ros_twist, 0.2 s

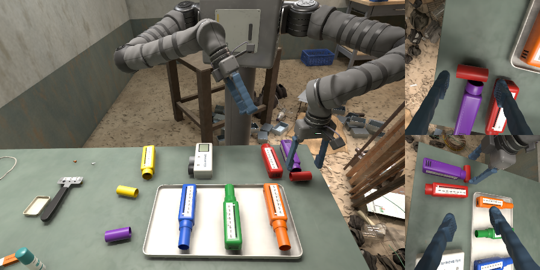R 449 121 235, 24 55 -80, 73 44 53, 58. L 471 319 74, 0 0 -100, 38 -92 0, 79. Camera 1073 225 609, -74 -31 -60, -35 94 -6

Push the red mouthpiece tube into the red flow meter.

right_twist: {linear: {x: 0.000, y: 0.000, z: 0.000}, angular: {x: 0.00, y: 0.00, z: 0.00}}
right_gripper: {position: 0.058}
left_twist: {linear: {x: 0.000, y: 0.000, z: -0.020}, angular: {x: 0.00, y: 0.00, z: 0.00}}
left_gripper: {position: 0.079}
